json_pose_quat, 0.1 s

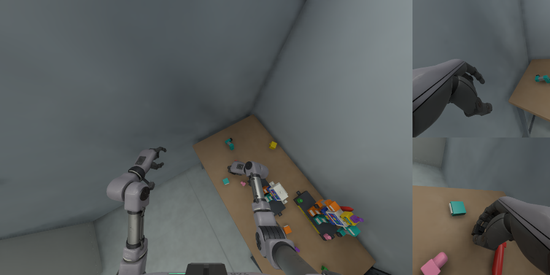R 383 -187 28, 0 0 -100, 38 93 0, 23, tips 15 28 124, 22 66 126, 5 65 125, -11 40 64, -27 38 57. L 403 214 329, 30 -29 -91, -94 7 -33, 31, tips 15 -14 125, 23 -78 126, 5 -44 74, -11 -40 66, -27 -38 60. Base. Head 0 66. Camera 219 0 980, 41 0 -91, 0 -100 0
{"right": {"position": [0.383, -0.187, 0.028], "rotation": [0.001, -0.192, -0.981, -0.002], "gripper": 0.023, "thumb": [0.015, 0.028, 0.124], "index": [0.022, 0.066, 0.126], "middle": [0.005, 0.065, 0.125], "ring": [-0.011, 0.040, 0.064], "little": [-0.027, 0.038, 0.057]}, "left": {"position": [0.403, 0.214, 0.329], "rotation": [0.017, -0.648, 0.731, -0.211], "gripper": 0.031, "thumb": [0.015, -0.014, 0.125], "index": [0.023, -0.078, 0.126], "middle": [0.005, -0.044, 0.074], "ring": [-0.011, -0.040, 0.066], "little": [-0.027, -0.038, 0.060]}, "base": [0.000, 0.000, 0.000], "head": [0.001, 1.153]}

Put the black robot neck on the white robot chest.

{"right": {"position": [0.375, -0.200, 0.068], "rotation": [0.001, -0.161, -0.987, -0.002], "gripper": 0.008, "thumb": [0.017, 0.041, 0.120], "index": [0.021, 0.056, 0.124], "middle": [0.005, 0.057, 0.122], "ring": [-0.011, 0.040, 0.061], "little": [-0.027, 0.038, 0.055]}, "left": {"position": [0.404, 0.214, 0.329], "gripper": 0.032, "ring": [-0.012, -0.040, 0.066]}}
